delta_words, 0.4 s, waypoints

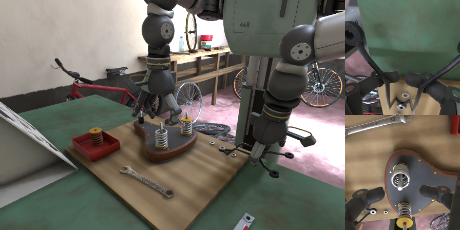R -36 238 506, -1 100 -1, -70 0 71, 48, tips 0 -34 130, 23 90 140, 0 31 131, -23 89 139. L 240 336 461, -3 99 17, -71 10 -70, 6, tips 0 13 129, 23 -102 129, 0 -11 131, -23 -102 129. Base. Camera 368, 0 40 92, 100 0 0

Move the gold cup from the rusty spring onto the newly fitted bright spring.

R left 68 up 16 away 21 tipaway 1 open 2t500499500i500509493m500502500r500515489 L right 0 close 1t500500500i500500500m500500500r500499500 B500500500
